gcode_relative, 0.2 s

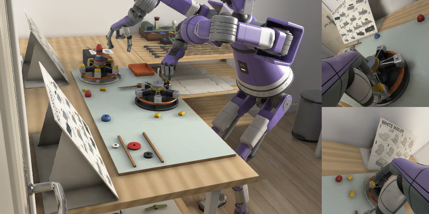R 583 -219 214, 0 0 -100, 50 -87 0, 66, tips 15 6 125, 23 88 126, 6 87 125, -10 40 66. L 430 -79 87, 3 4 -100, -93 -37 -4, 8, tips 14 -31 124, 16 -62 125, 7 -45 64, -10 -43 56. Base. Camera 1420 1081 675, -58 -70 -43, -79 62 6

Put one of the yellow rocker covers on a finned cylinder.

T1 G91 G1 X0.0 Y0.0 Z0.0 A0.0 B0.0 C0.0 S66.5
T2 G91 G1 X0.0 Y0.0 Z0.0 A0.0 B0.0 C0.0 S14.5
T2 M100 (thumb) -0.1 5.8 0.0
T2 M100 (index) -0.9 -6.5 -0.1
T2 M100 (middle) 0.0 0.0 1.5
T2 M100 (ring) 0.0 0.7 1.4
